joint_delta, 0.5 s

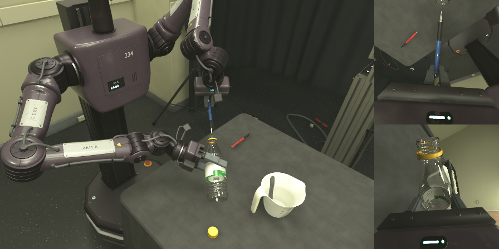R joints 75 39 -101 112 7 -42 6, 575 44 119, 79 52 -32, 41 -5 91, 61. L joints 147 17 -137 109 -75 54 113, 398 183 216, -25 23 -94, -67 -74 0, 11. Torso joints 586. Camera 908 -419 743, -56 54 -62, 69 72 1

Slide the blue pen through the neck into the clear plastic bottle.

R500500500500500500500496 L441436502410508506494496
